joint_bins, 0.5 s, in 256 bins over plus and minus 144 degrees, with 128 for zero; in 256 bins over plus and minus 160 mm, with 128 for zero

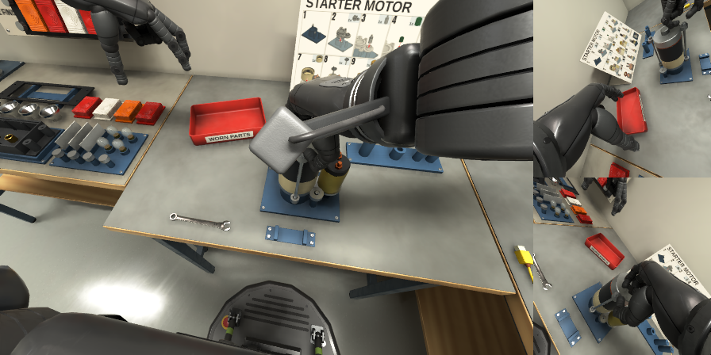R joints 115 28 -71 135 76 -89 78, 347 3 1029, 10 6 -99, 85 51 12, 8, tips 17 30 106, 18 64 108, 6 43 74, -10 41 64, -21 39 59. L joints 106 66 -63 101 111 -86 -14, 458 278 1064, 0 -1 -100, -57 82 -1, 94, tips 15 8 124, 24 -101 125, 6 -102 125, -10 -41 66, -21 -39 59. Torso joints 195. Base. Camera 140 15 1265, 53 12 -84, 17 -98 -2

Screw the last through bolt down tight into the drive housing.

128 128 128 128 128 128 128 23 128 128 128 128 128 128 128 128 128 128 128 129 128 128 128 128 128 128 128 128 128 128 251 128 128 128 128 128 128 128 128 128 128 128 128 128 128 128 128 128 128 128
